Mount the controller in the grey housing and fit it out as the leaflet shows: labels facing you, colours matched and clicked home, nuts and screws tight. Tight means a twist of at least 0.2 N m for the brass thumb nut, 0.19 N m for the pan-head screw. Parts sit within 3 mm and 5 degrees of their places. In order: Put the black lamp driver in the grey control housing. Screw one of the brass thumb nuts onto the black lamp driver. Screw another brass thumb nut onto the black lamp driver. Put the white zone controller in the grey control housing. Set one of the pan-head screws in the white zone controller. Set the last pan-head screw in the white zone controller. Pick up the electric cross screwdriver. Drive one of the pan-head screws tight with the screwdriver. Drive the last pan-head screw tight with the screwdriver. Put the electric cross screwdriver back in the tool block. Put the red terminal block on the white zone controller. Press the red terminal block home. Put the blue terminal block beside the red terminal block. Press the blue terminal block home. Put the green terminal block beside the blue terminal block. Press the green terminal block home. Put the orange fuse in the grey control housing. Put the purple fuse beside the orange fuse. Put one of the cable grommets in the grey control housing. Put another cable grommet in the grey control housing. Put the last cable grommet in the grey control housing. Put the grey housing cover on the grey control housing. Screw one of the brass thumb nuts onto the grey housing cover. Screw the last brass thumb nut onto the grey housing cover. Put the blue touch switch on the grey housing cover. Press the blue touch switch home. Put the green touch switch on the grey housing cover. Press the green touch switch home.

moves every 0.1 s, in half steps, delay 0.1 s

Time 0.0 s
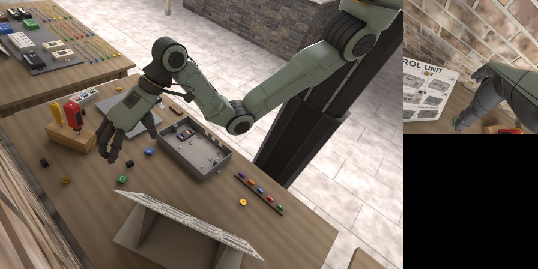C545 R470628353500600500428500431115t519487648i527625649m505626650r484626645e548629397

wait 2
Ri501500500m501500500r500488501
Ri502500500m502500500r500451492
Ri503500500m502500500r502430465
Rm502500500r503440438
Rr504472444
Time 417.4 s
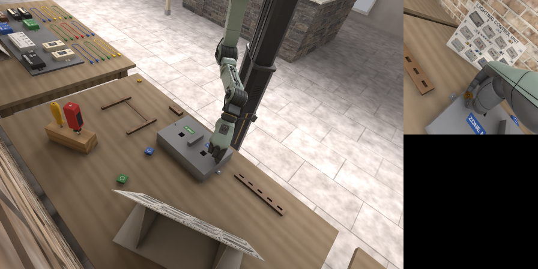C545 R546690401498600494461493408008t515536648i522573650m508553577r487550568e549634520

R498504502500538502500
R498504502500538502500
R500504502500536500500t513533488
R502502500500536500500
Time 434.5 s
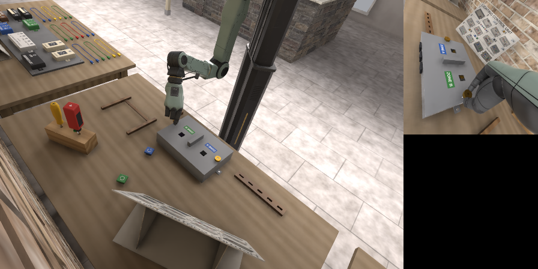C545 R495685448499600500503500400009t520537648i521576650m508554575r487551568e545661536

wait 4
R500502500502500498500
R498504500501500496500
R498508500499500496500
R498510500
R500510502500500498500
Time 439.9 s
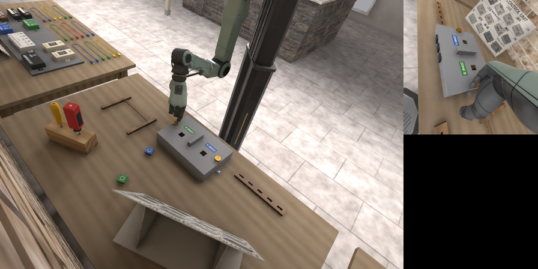C545 R500688460499598518503518402039t519513649i520592649m508552589r487548579e547661538

R484502463i500509501
R466500483i499510501
R458500503i498507500
R461500518
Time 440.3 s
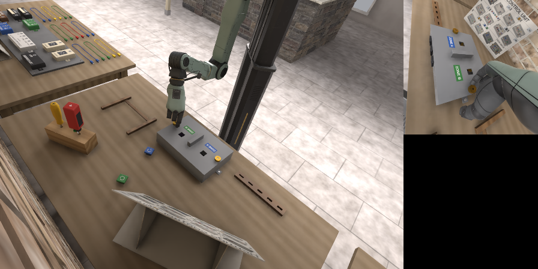C545 R496688454500598518504518402044t519514649i521602650m508552589r487548579e543661533

R475500536i498497500
R492500549i499494500
R515500542i500491500
R532500524i502490500
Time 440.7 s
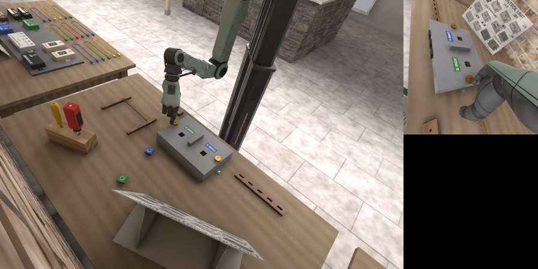C545 R492688461500599517503517402046t519514649i517605650m508552589r487548579e543661535

R541502502i502493500
R541502479
R524502460i501501500
R504502452i501505500
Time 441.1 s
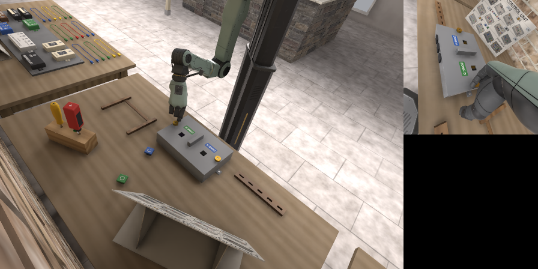C545 R500688460499598518503518402039t519513649i520592649m508552589r487548579e547661538

R482500465i500508501
R468500482i499509501
R474500495i497507500
R488500501
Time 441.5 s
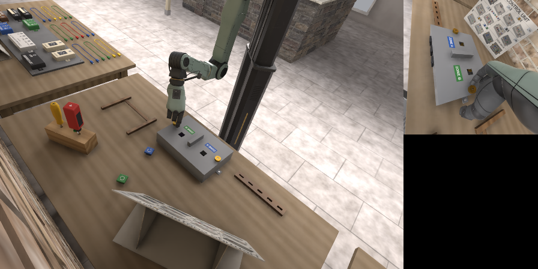C545 R497688454500598518504518402044t519514649i521601650m508552589r487548579e543661533

Ri498499500
hold
R496500503i500496500
R484500510i500495500
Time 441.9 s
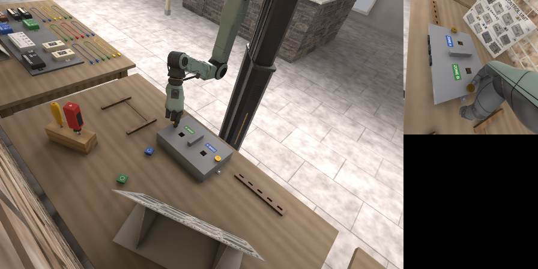C545 R496688454500598518503518402045t519514649i519603650m508552589r487548579e542661533

R473500518
R479500535i501494500
R494500548i501492500
R515500542i502491500
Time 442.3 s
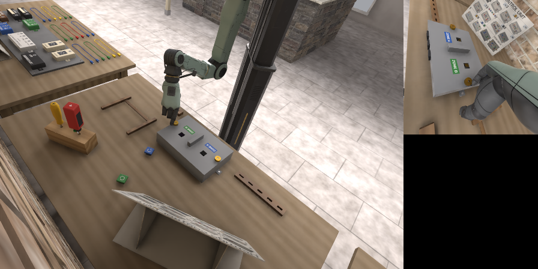C545 R492688459500598517503517402045t519514649i518603650m508552589r487548579e542661533

R532500524i502492500
R538500498i501498500
R536500478i500503500
R522502461
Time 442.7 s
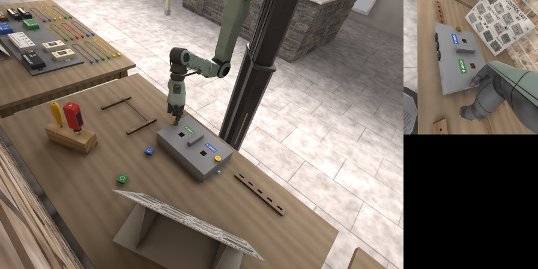C545 R498688462499598518503518402040t519514649i520593650m508552589r487548579e547661538

R505502454i499507500
R482500465i498511501
R465500481i498511500
R455500499i498507500
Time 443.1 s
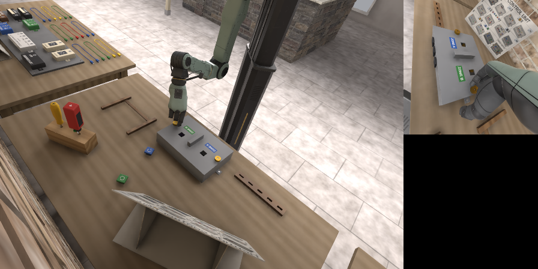C545 R499688454499598518504518402043t519514649i520600650m508552589r487548579e544661534

R459500517
R475500538i499499500
R496500548i500496500
R516500537i501494500
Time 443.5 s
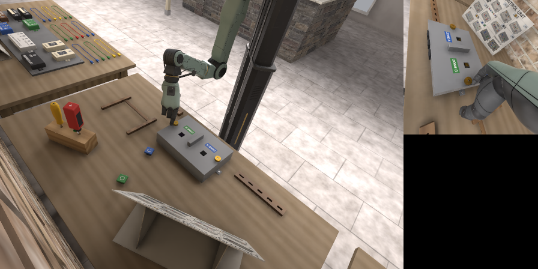C545 R491688459500598517503517402046t519514649i517606650m508552589r487548579e542661533

R533500520i502493501
R543500499i502496500
R543502479i502499500
R528502459i502502500
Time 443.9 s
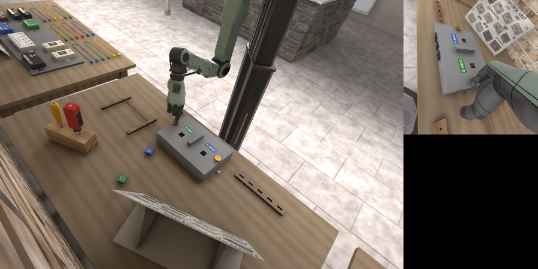C545 R498688462500598517503517402041t519514649i519595650m508552589r487548579e547661538

R508500451i501505501
R484500463
R464500483i499505500
R458498503i498502500
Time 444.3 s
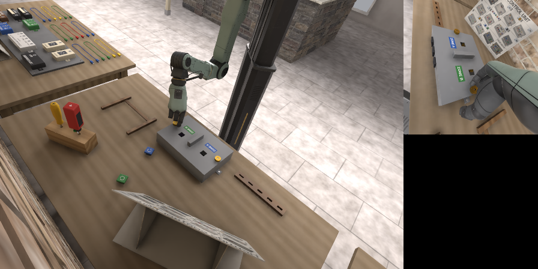C545 R499688454500598518504518402043t519514649i521599651m508552589r487548579e544661534

R459498517i498500499
R475500536i498496500
R494502548i499494500
R516500539i500493500
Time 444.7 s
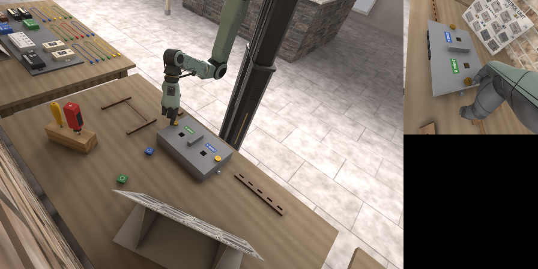C545 R491688459500598517503517402045t519514649i518604650m508552589r487548579e542661533

R534500524i502493500
R543500501i502496500
R541500479i501500500
R526502460
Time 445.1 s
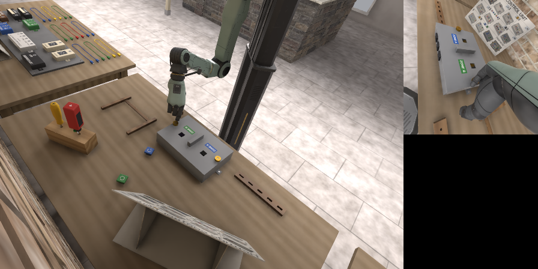C545 R499688462499598517503518402041t519514649i519595650m508552589r487548579e547661538

R507500454i500504500
R483498467i500504500
R464500485i499505500
R456500503i499503500
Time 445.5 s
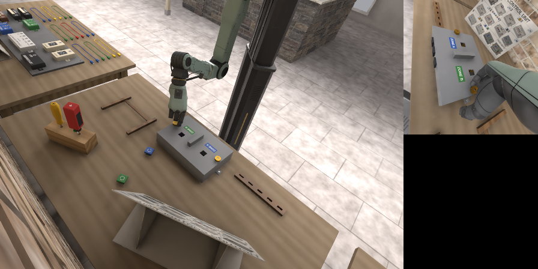C545 R499688454500598518504518402043t519514649i520599650m508552589r487548579e544661534

R459500517
R473500536i499496500
R492500551i499494500
R515500542i500493501
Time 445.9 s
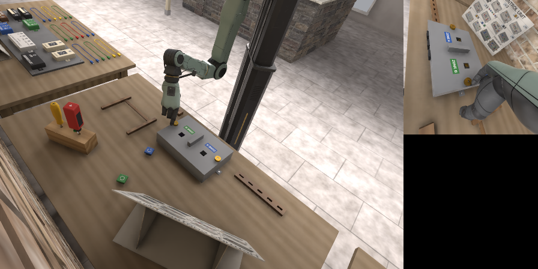C545 R491688459500598517503517402045t519514649i518604649m508552589r487548579e542661533

R534500524i501493501
R543502501i502496500
R541502481
R525502462i501501500
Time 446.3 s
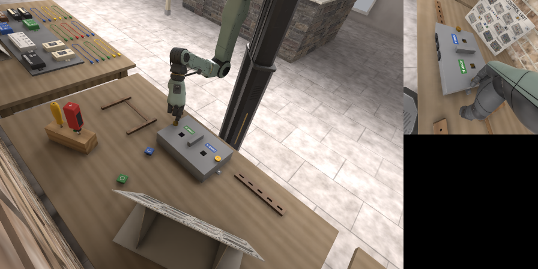C545 R499688462499598517503517402041t519514649i519595650m508552589r487548579e547661538

R507500454
R482498465i499505500
R466500483i499506500
R472500496i498505500
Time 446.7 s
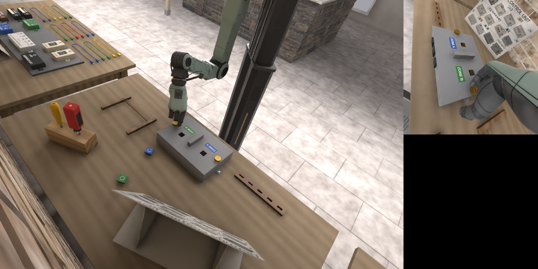C545 R499688454500598518504518402042t519514649i521597650m508552589r487548579e544661534

hold
hold
Ri500498500
R496500503i500497500
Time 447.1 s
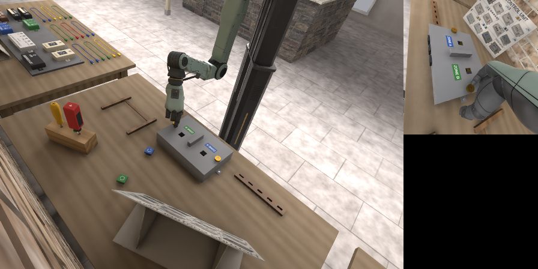C545 R496688454500598518504518402044t519514649i519602650m508552589r487548579e542661533

R482500510i500496499
R469500519i500495499
R475500536i500492500
R494500548i501492500
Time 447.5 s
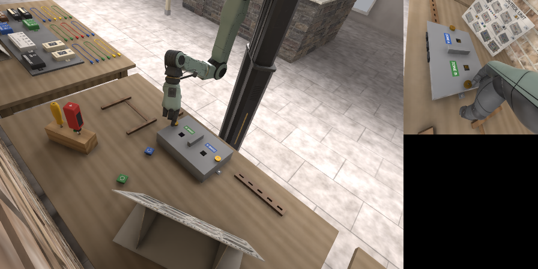C545 R492688456500598517503517402045t519514649i518603649m508552589r487548579e541661532

R517500541
R533500522i501497500
R540500498i500502501
R538500478i500503501
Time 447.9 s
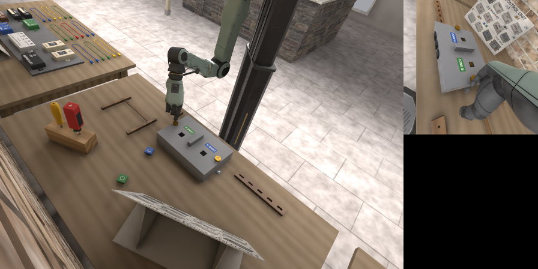C545 R496688463499598517503517402041t519514649i519595649m508552589r487548579e546661537

R525500462
R507500454i500505500
R482500465
R465500481i499506499
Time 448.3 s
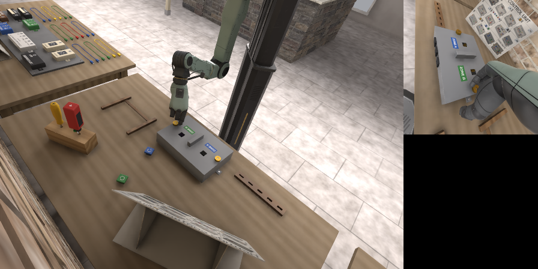C545 R501688455499598518503518402042t519514649i520597650m508552589r487548579e545661536

R472500496i499503499
Ri498500500
Ri499498500
hold
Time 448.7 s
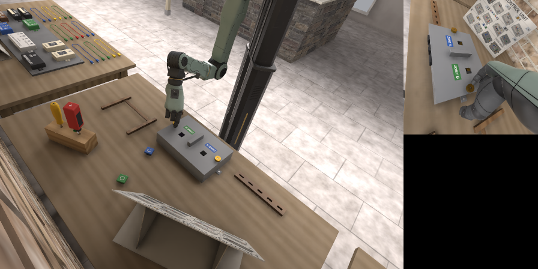C545 R496688454500598518503518402045t519514649i519603650m508552589r487548579e542661533

R500500500t500502500i500499500
R499500496496500501500t500505500
R499498494490500500500t500509500
R501494494488500501500t500511500i501500500
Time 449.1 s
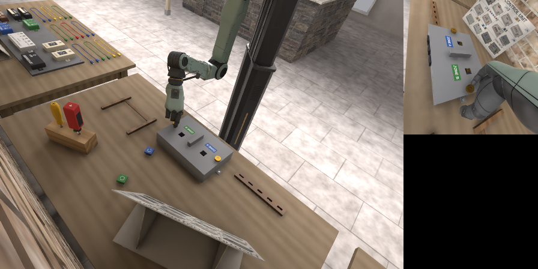C545 R496688453499599515503515401042t519516649i519603650m508552589r487548579e542661533

R501494494490500500500t500510500
R501496494490500500500t500505500i500499500
R499498494489500498500t500500499i500493500
R499498494489500498500t500498500i500498500
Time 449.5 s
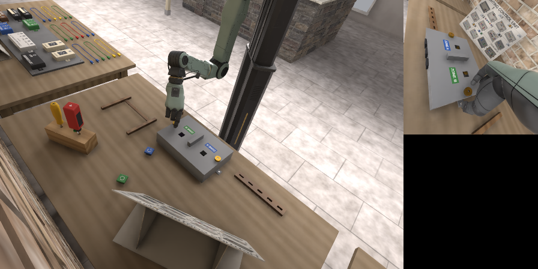C545 R496687451499600507503507400031t519527649i519602650m508552589r487548579e544661535

R501500494490500500500t500502500i500496500
R500500492490500500500t500502500i500495500
R500500492490502500500i500491500
R501500494490502500500t500502500i500489500
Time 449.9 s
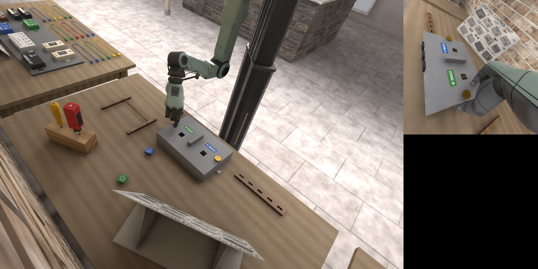C545 R496686449500600499503499400027t519527648i519595650m508552589r487548579e546661537

R499502494490500500500t500502500i500489500
R499508496492500500500i500496500
R500516500t500502500i500496500
R500516500t500501500
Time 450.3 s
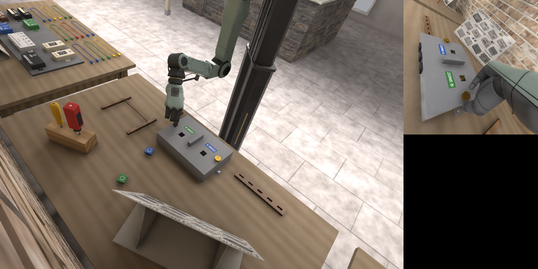C545 R496688448500600493503493400020t519529648i520585650m508552589r487548579e548661539

R500512500t501506499i501493499m500500498r500500498
R500506500t500501500i500499500m500500501r500500501
Rt500502500i500498500m500500501r500500501
Rt500505499i501495499m500500499r500500499
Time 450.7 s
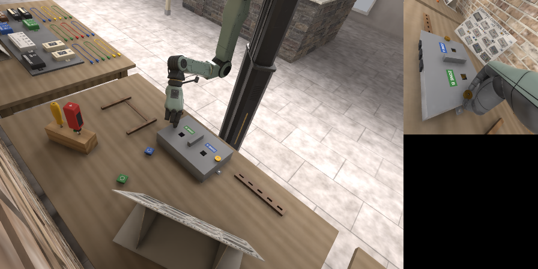C545 R496690448500600493503493400015t520532648i520582650m508552589r487548579e548661540

Rt500499500i500501500m500501501r500500501
Rt500499501i500501501
Rt500501501i500499501r500500501
hold
Rt500505500i501494500
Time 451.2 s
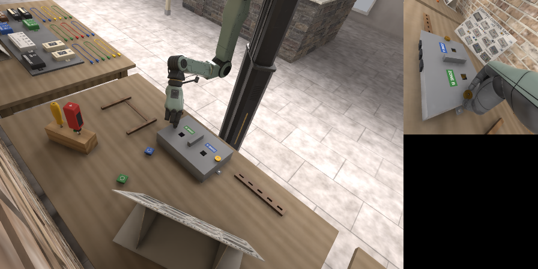C545 R496690448500600493503493400015t520533649i520581650m508553590r487548580e549661540

Rt499505500i500495500
Rt500501500i500499500
Rt501512496i501489496m500500498r500500498
Rt503524492i504477492m500499496r500500496
Rt504533487i506469487
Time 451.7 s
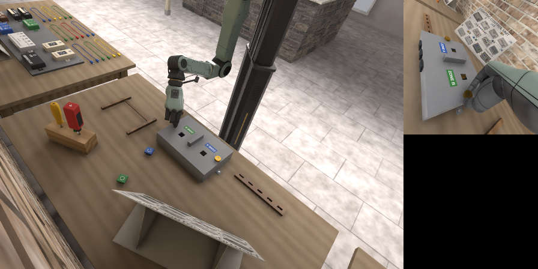C545 R496690448500600493503493400009t520536649i521577650m508553590r487549579e549661540

Rt504532488m500500496r500500496
R502500500i503470487m500500496r500500497
Ri497470487m500500496r500500497
R502500500500498500500t506532487m500500496r500501497
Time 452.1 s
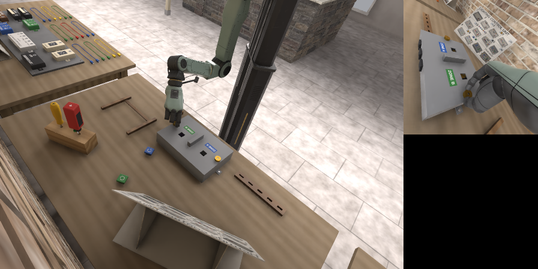C545 R496690448500600493502493400006t519538648i528575650m508553584r487549574e548661540

hold
R500500500500502498500t508532487m500500496r500501497
R502498500500514498500
R502498500500528500500m500500497r500501497
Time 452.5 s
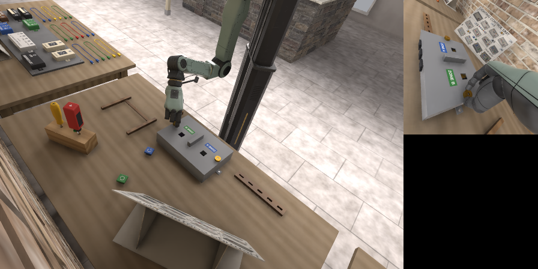C545 R496690448500600493502493400006t519538648i529574650m508553580r487550571e549661540

R502498500500534500500t509531488m500501498
R502498500498536500500m500501498r500501498
R500498500498536500500t514532488r500501499
R500498500500536500500t516532487m500501499
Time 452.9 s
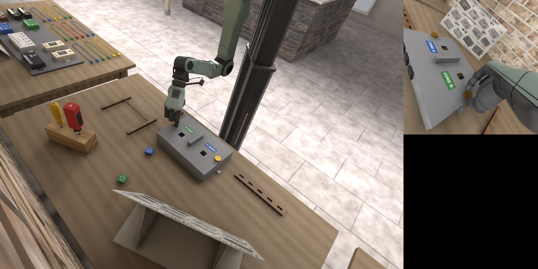C545 R496690448499600493478493403005t514539648i530573650m508553577r487551568e552661544

R502498500500536500500t519532487i497471486
R500498500500536500500
R500498500500538500500t525532487
R501498504498538498500i504474489
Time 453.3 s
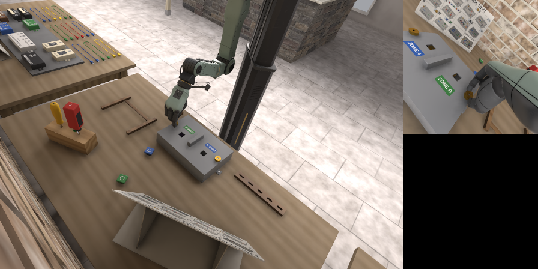C545 R496690448497600495454494411005t509540647i522574649m508554576r487551567e554661548

R508498500498536498500t510529489i505473489
R511498496500536500500
R505500495500496500500 B500500500
R504500497
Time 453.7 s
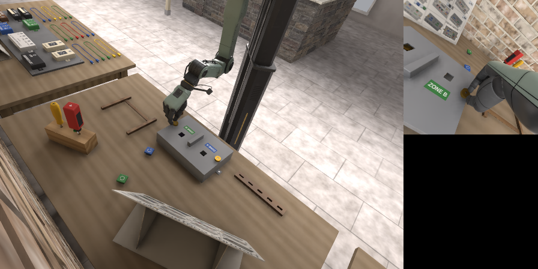C545 R494690450495600495431493428000t513546646i522571649m508554576r487551567e553661550

Rt511522492i505473489
Rt506508497i504476489
Rt506507498i505475489
Rt507508497i505473488
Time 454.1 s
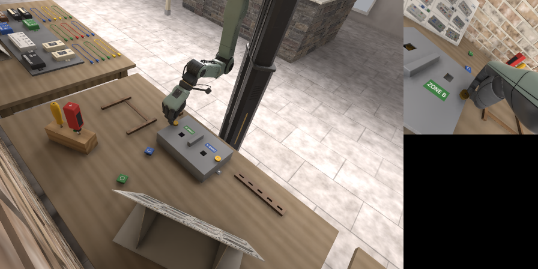C545 R493690449495600495437493423000t516563640i522568648m508554575r487551567e554661549

hold
R515502501500498500500t506500501i504481492m500500502r500499502
R520502500498498500500t505484506i500498498m500499504r500499506
R524502499496498501500t503471508i498511501m500498511r500497511
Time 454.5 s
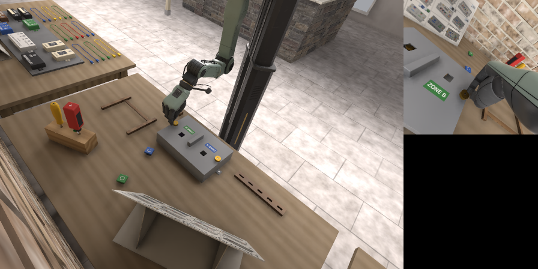C545 R493690449495600495437492423000t515563640i523568649m508554576r487551568e554661549

R528502498t502466509i497514501m500499507r500498510
R527504501t504463509i497514501
Rt509465507i498506500m499500503
Rt512472504i499500500
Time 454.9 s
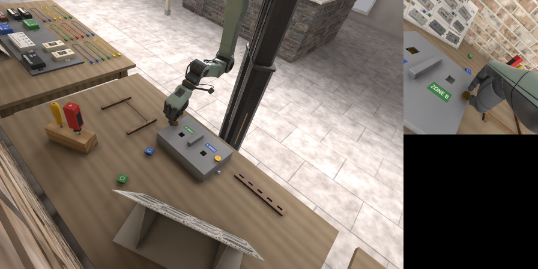C545 R496689448494599492437490423006t512542646i520581650m508553584r487548579e554660551

R498504500500498500500t506493501i500498500m500500503
Rt504500500m500500503
Rt502504500
Rt501506500
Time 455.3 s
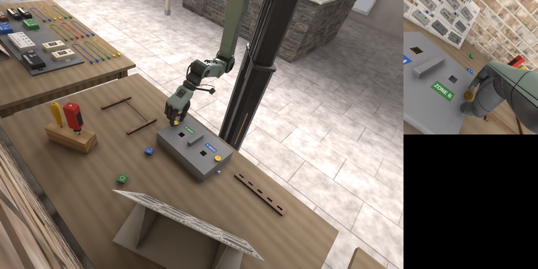C545 R497689448494600493438490422026t521521649i520582650m508552588r487548580e555660552

R500504500496490503500t501507500
R498500498495480505500t500508500
R496500501495474505500t500508499
R498500500495472503500t498505499
